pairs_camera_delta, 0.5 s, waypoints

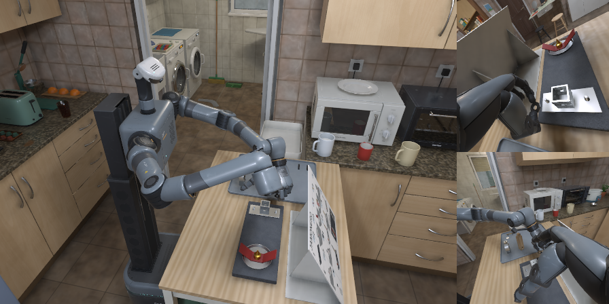R 98 102 1102, -43 36 83, 75 -37 55, 96, tips 17 -13 122, 29 106 123, 6 107 125, -18 107 121. L 218 192 1333, -1 82 57, -33 -54 77, 7, tips 17 -28 108, 25 -61 109, 6 -44 65, -13 -41 58. Base. Camera 1005, 0 -83 -56

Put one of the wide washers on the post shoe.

R: position x=+0 y=+0 z=+0 thumb thumb_x=+0 thumb_y=+0 thumb_z=+0 index index_x=+0 index_y=+0 index_z=+0 middle middle_x=+0 middle_y=+0 middle_z=+0 ring ring_x=+0 ring_y=+0 ring_z=+0 | L: position x=-3 y=+46 z=-12 rotation rx=-0.2 ry=+1.6 rz=+0.2 grip=-7 thumb thumb_x=+1 thumb_y=-4 thumb_z=-1 index index_x=+0 index_y=+4 index_z=-1 middle middle_x=+0 middle_y=+0 middle_z=+0 ring ring_x=+0 ring_y=+0 ring_z=+0 | base forward=+0 left=+0 turn_left=+0.0
